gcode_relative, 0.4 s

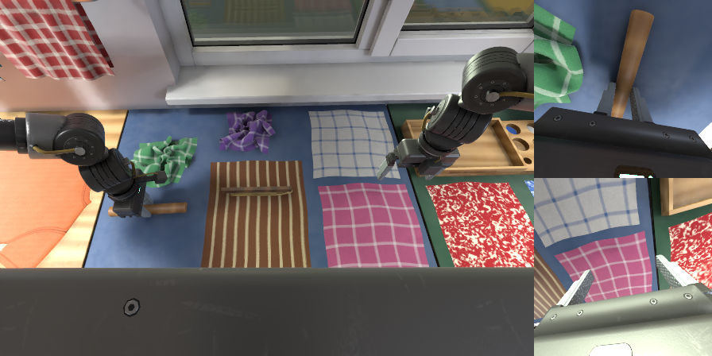R 430 -346 900, 0 0 -100, 0 -100 0, 110. L 383 330 799, 0 0 -100, -100 -6 0, 27. Base. Head 0 62. Camera 115 0 1476, 47 0 -88, 0 -100 0

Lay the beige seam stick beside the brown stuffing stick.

T2 G91 G1 X0.5 Y-1.0 Z7.6 A0.0 B0.0 C0.0 S22.0
